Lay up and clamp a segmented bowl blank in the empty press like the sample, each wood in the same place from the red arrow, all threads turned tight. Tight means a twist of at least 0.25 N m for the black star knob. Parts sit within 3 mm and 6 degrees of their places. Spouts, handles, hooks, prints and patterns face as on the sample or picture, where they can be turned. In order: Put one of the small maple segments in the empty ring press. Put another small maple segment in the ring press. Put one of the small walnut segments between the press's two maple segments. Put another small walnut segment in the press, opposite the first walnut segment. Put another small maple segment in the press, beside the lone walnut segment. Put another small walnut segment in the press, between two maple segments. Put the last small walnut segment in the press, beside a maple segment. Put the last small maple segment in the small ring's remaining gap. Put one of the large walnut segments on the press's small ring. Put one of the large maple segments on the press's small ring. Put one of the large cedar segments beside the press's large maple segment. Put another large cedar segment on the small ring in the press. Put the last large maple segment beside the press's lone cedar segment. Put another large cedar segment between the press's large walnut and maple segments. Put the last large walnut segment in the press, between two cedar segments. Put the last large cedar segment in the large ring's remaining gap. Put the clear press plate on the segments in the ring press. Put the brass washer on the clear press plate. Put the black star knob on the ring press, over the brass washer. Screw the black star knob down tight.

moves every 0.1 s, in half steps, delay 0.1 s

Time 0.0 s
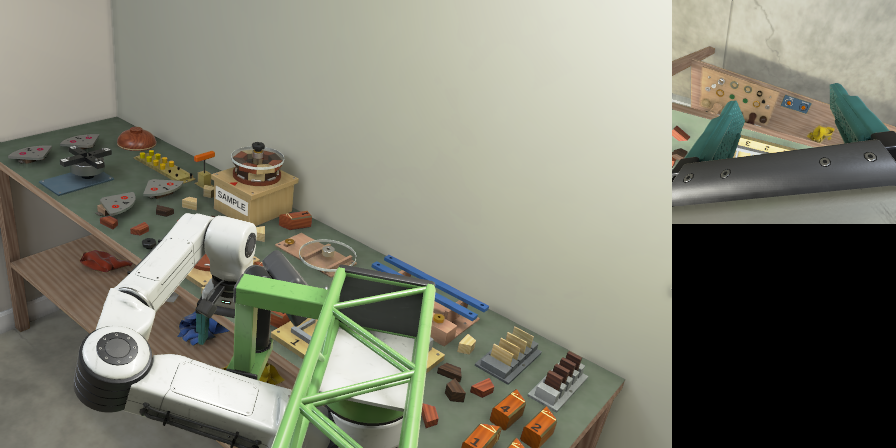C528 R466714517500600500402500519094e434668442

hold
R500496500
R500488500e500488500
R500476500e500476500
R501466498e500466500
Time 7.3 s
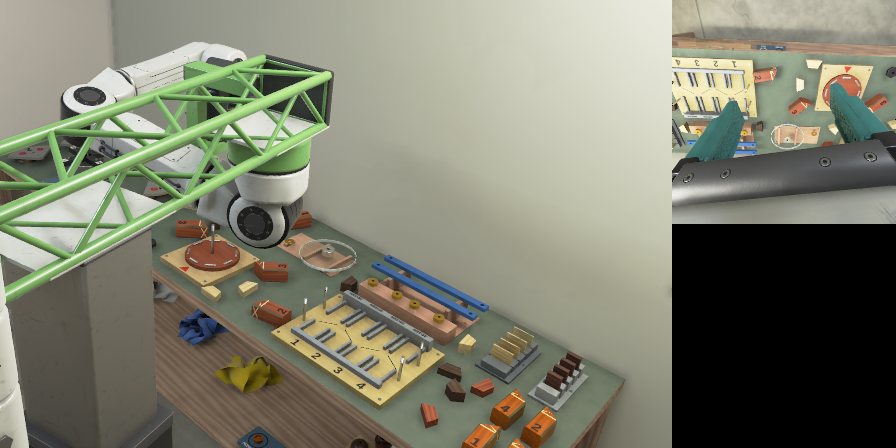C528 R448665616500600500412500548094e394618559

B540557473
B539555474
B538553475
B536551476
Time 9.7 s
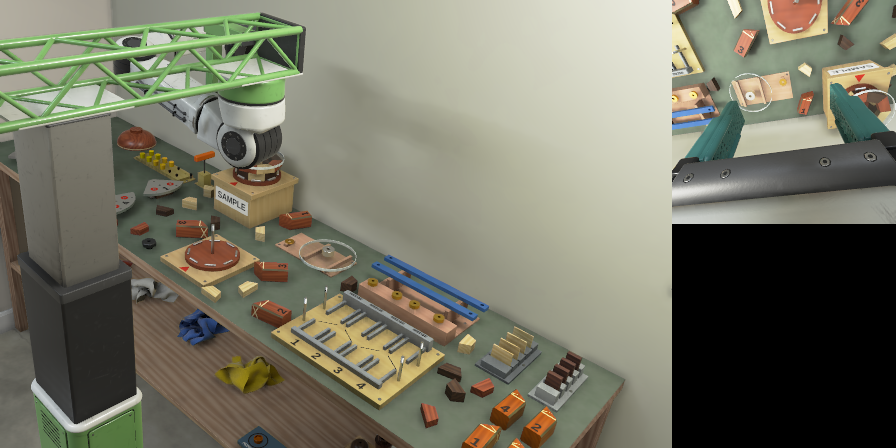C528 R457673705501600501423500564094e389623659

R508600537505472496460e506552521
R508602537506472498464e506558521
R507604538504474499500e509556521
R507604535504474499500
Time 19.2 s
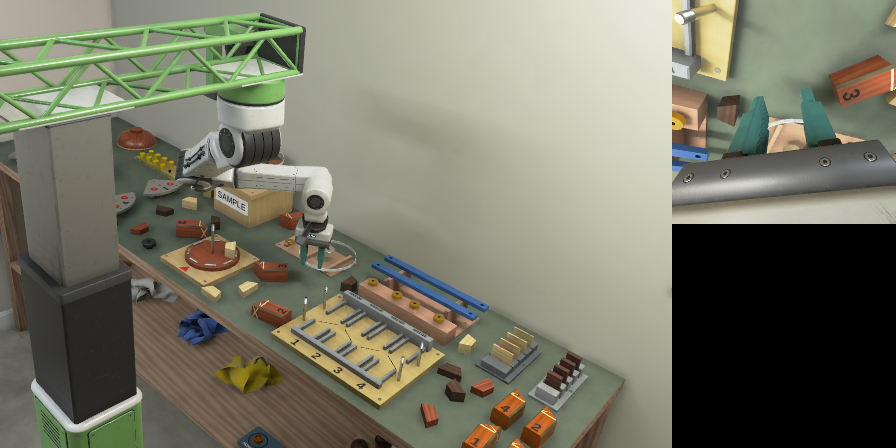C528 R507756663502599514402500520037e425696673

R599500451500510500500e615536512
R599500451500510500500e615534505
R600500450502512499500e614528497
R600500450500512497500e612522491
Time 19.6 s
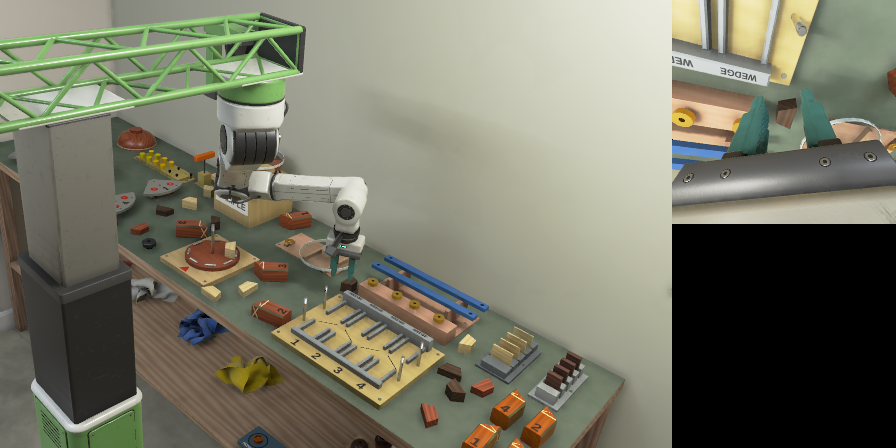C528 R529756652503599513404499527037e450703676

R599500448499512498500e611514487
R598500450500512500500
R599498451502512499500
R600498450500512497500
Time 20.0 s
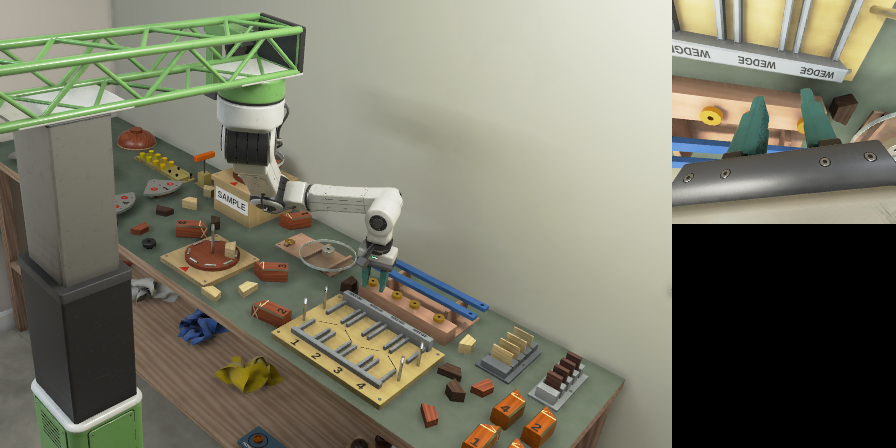C528 R550756641504599513407499536037e475707673

R600500450500510497500e603488473
R600500453500510497500e603480473
R600498453500512497500e601476467
R602498452499512498500e598474460
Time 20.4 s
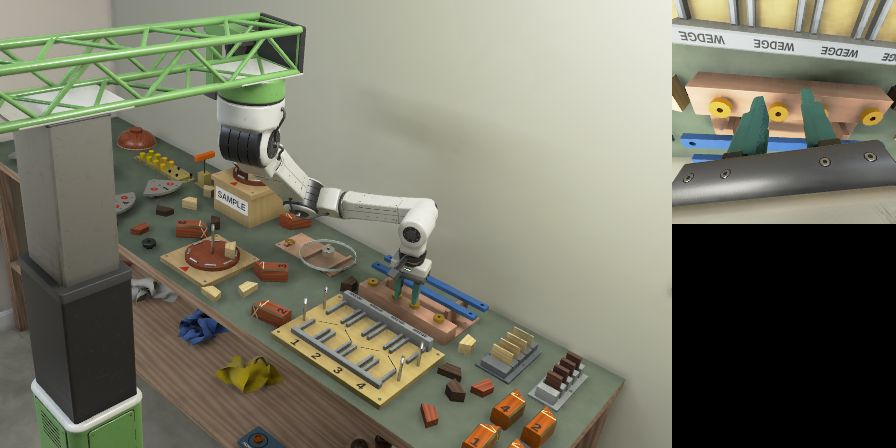C528 R571756631505599513410499543037e498705667

R602498452500512500500e593470453
R601502454500512497500e589468449
R598504454500512497500e584466445
R589508459500510497500e574468442
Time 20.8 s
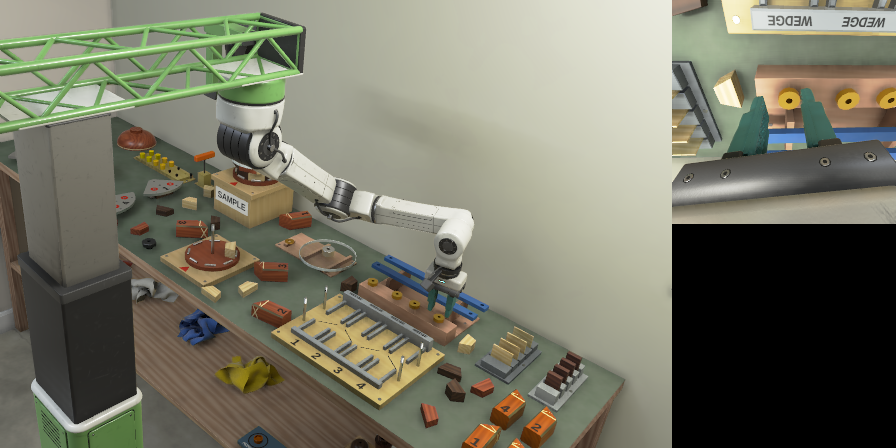C528 R592757620506599512414499550037e518699657

R577514466500510497500e561474445
R554518478
R533522490499504498500
R517512499
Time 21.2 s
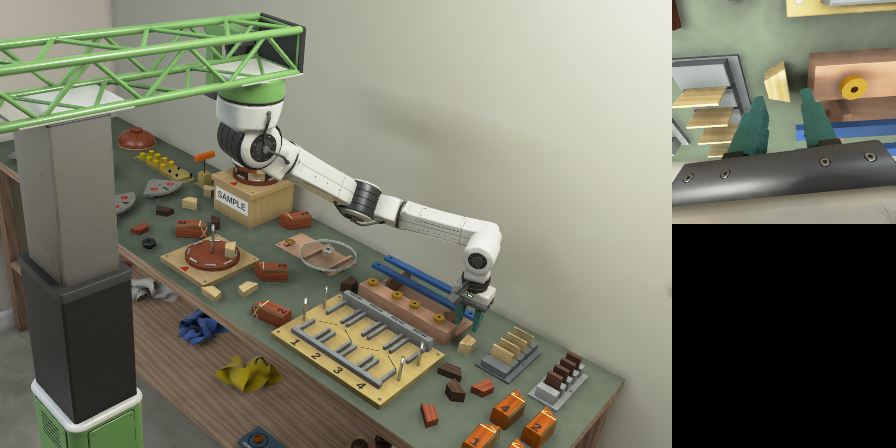C528 R608760612507599512417499556037e531694645

hold
R501498502
hold
hold
R500516503
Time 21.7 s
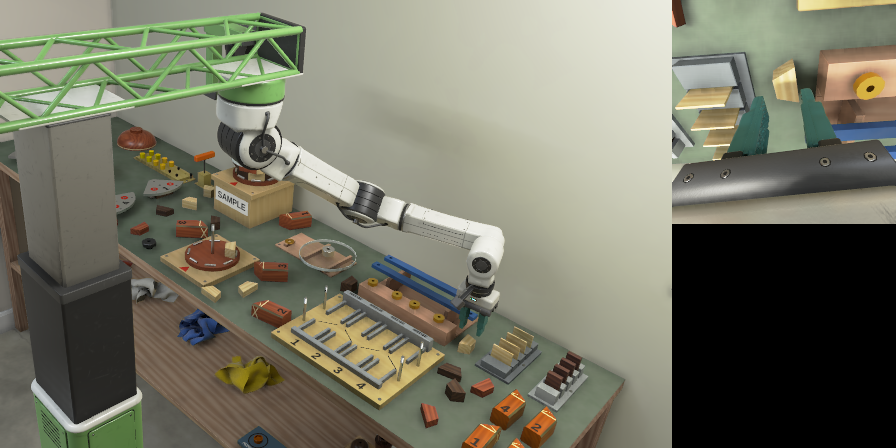C528 R610762611507599511418500557037e532693643

R499534506502500499500
R501548507
R502552506
R502544506
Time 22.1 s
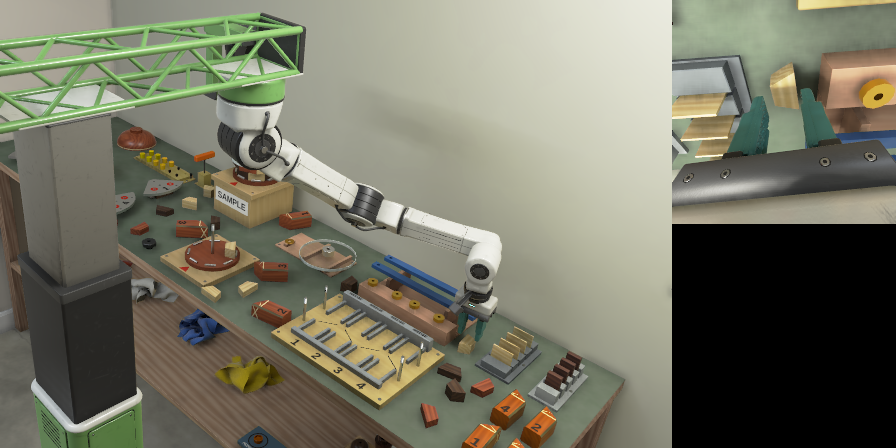C528 R610768612508599512418500557037e532695642

R502530506
R501516502
hold
hold
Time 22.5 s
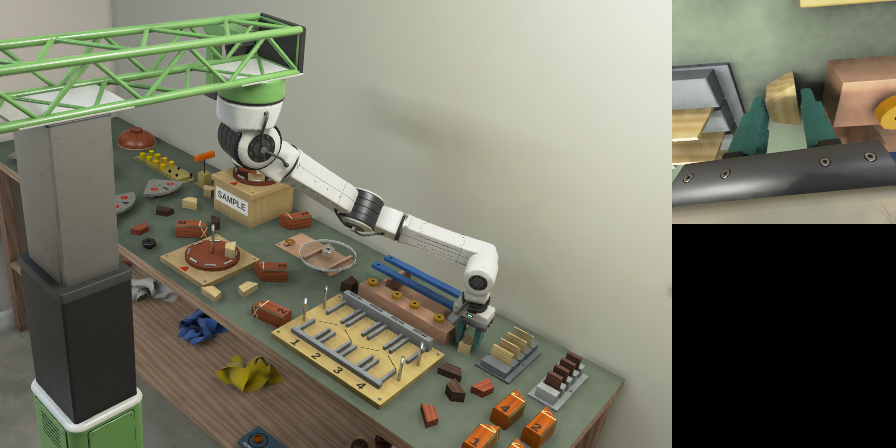C528 R610775613508599512418500557037e532697639

R500498500500502500476
hold
R500500500
hold
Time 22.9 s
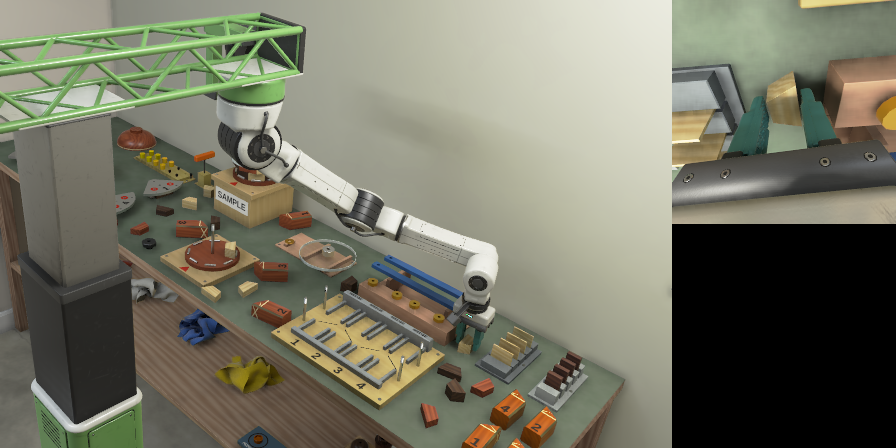C528 R610775613508599512418500557036e532697639

hold
hold
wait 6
R498484497
R496460495
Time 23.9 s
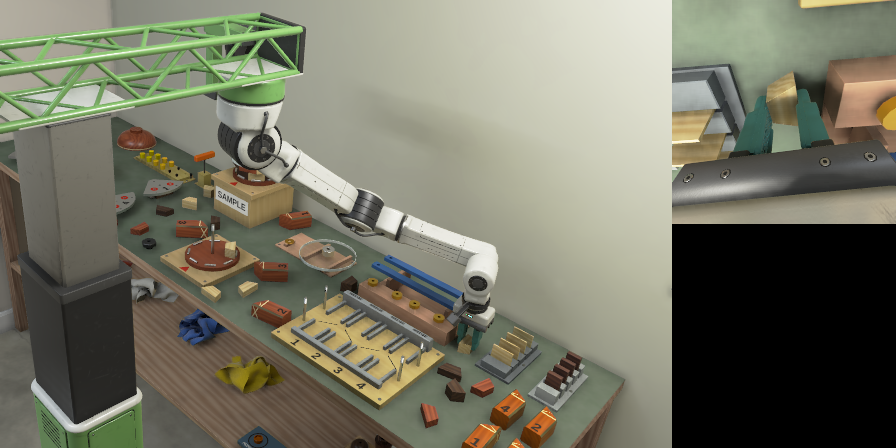C528 R610775613508599512418500557029e532697639

R493430501e497480532
R485408507e494476545
R468402517e481480558
R447410526
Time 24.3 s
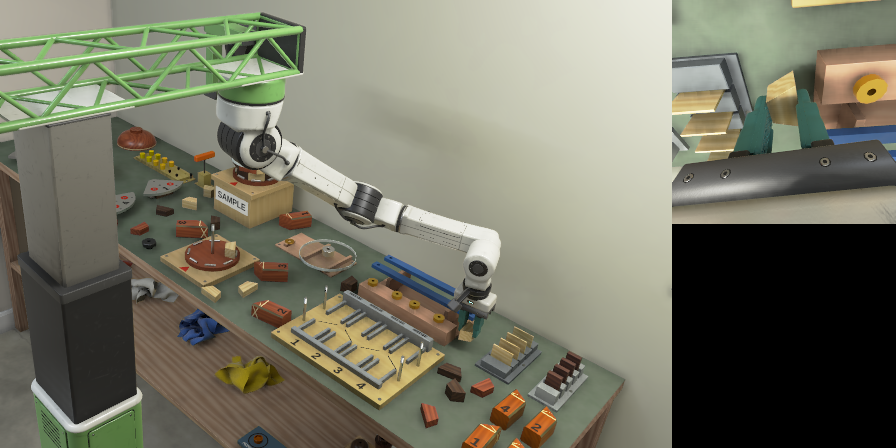C528 R609762613508599512418500558029e531694645

R425432540
R410458547
R400480550e415524563
R396494552500496503500e409524558
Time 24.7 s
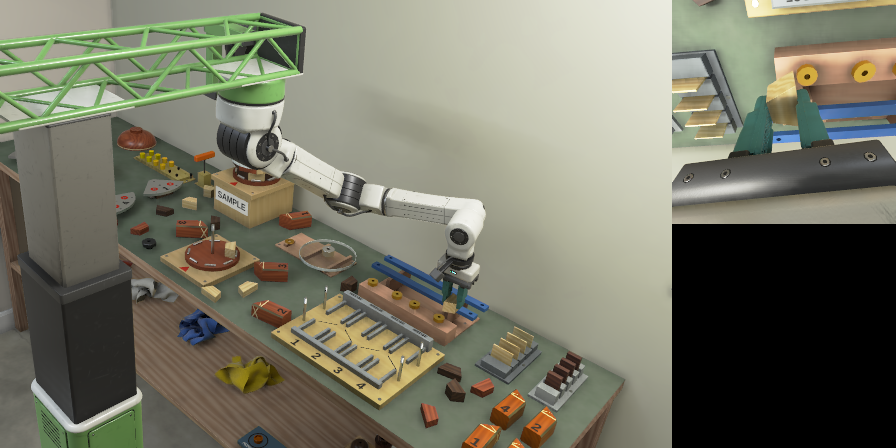C528 R594747621509599512418500558029e519695659

R396502552498486501500e403528548
R396504553500474500500e404518546
R396504553501462502500e413492555
R395504554500454503500e413480555
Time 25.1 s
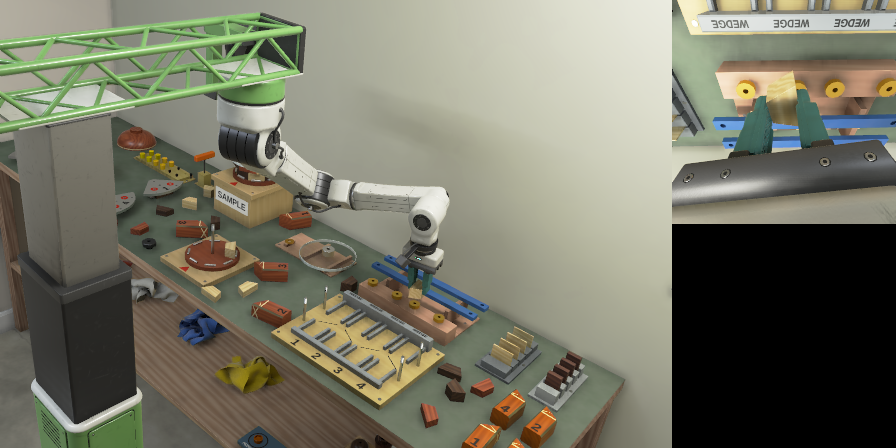C528 R573747632508599512413501549029e499700670

R396504555500452503500e408478551
R395504554498452501500e406474548
R394504552498452501500e399476540
R394504552501452502500e390490522
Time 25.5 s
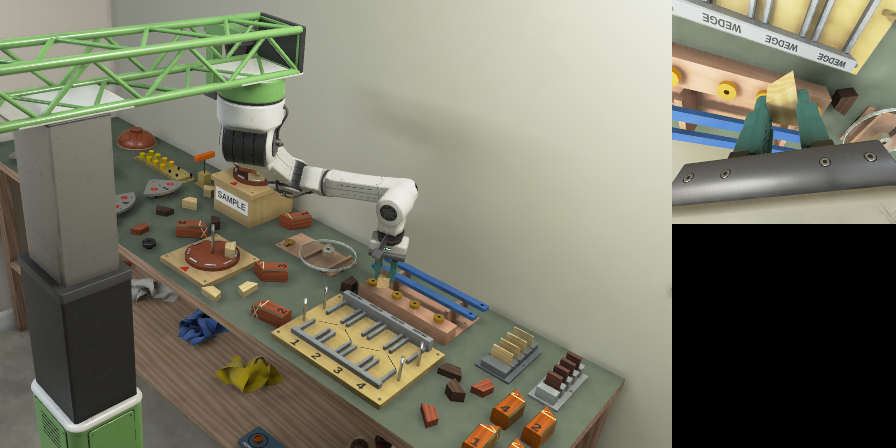C528 R551748643503599514402501518029e480696681

R394502549501452502500e390484515
R392504546498450501500e387476511
R390504545498452501500e382480501
R389504540500452500500e375490483
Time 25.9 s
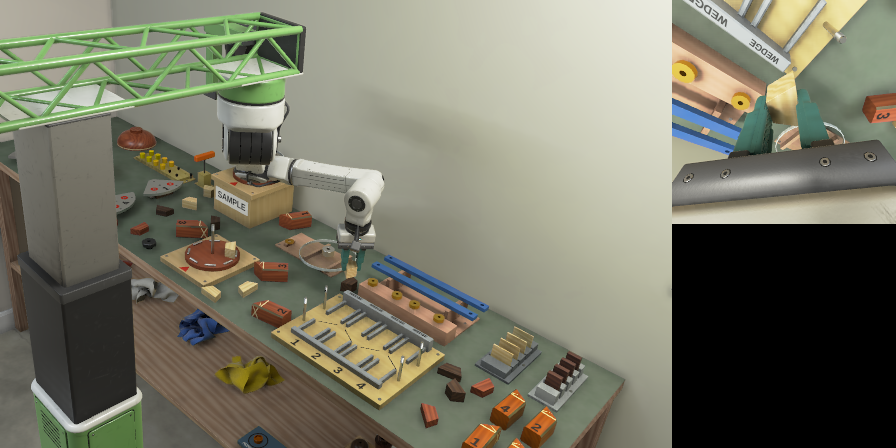C528 R528749654498599514402501483029e456692685

R391502536501452502500e374492471
R389502533501452502500e377490459
R389504530498454501500e377486449
R389504530498454501500e379480442
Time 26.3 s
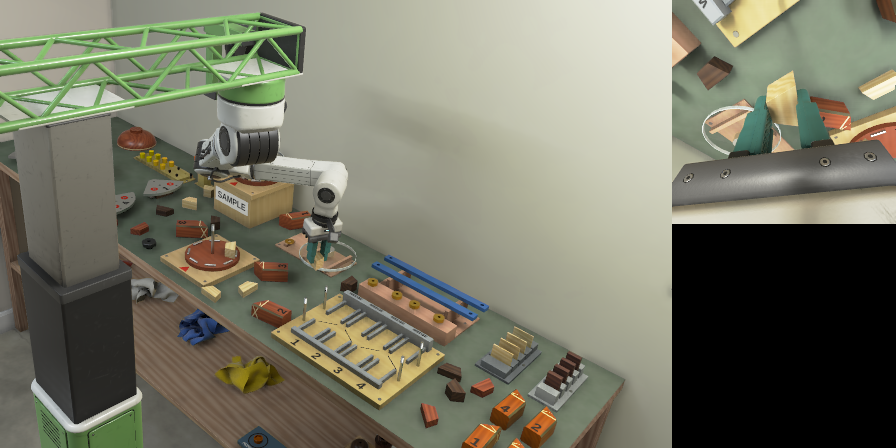C528 R505749662493599513414501450029e429690679

R389502530500452500500e384476433
R390502527500452500500e393474424
R388502529501452502500e401472418
R388504529501454502500e411470415
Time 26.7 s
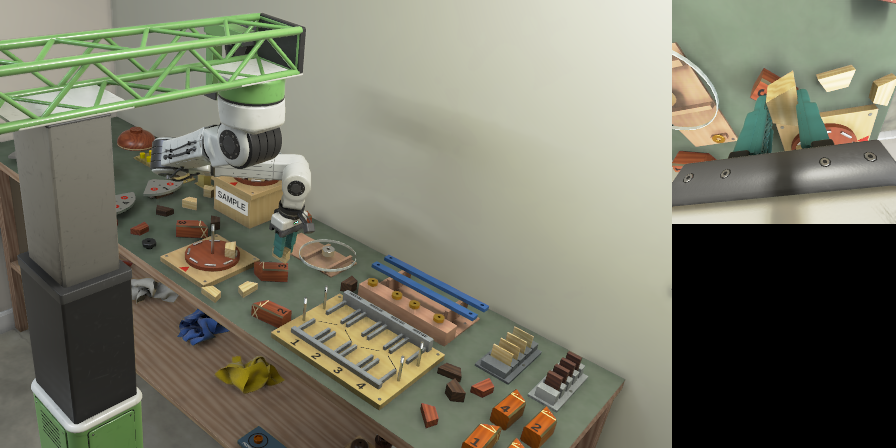C528 R481750668490599509436500423029e404685665

R390504527500454500500e422482403
R390504527498454501500e434490399
R391504529500452500500e448486406
R391508529500454500500e457480419
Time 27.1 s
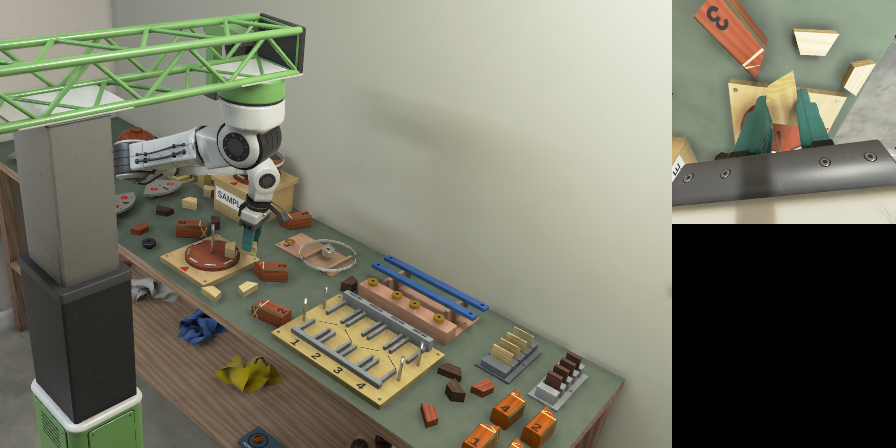C528 R460751673487599505462500407029e387681645

R400514524500458500500
R418518521501464502500
R445522514501472502500
R466524509501480502500
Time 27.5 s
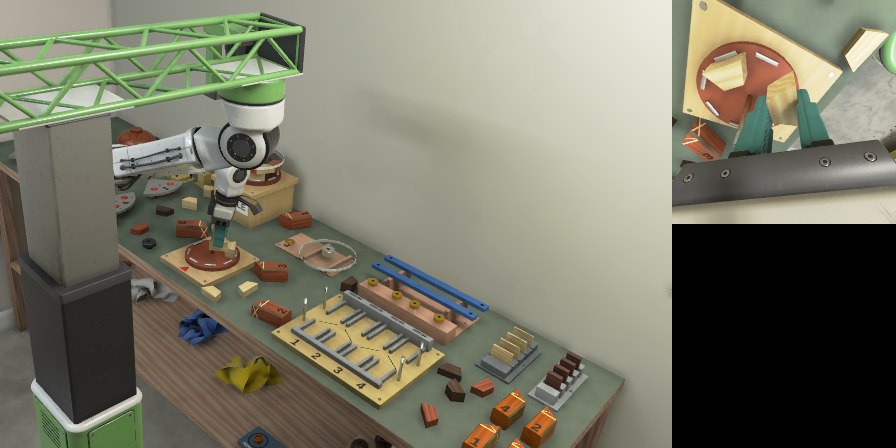C528 R436754679486599500497500400029e380678629

R485516504500490500500
hold
hold
hold
